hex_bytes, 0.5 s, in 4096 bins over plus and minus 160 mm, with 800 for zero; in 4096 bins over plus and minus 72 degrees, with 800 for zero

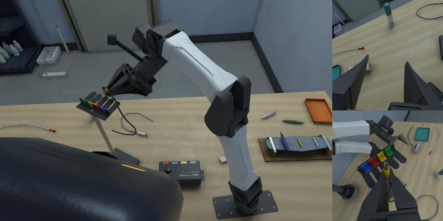R -188 415 437, -74 52 -43, -49 1 87, 11. L -440 641 389, 13 53 84, 82 42 -39, 75. Camera 759, -5 76 65, 100 6 0

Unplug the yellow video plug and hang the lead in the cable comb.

88378583C8277F97DEFCD800800800800800800000
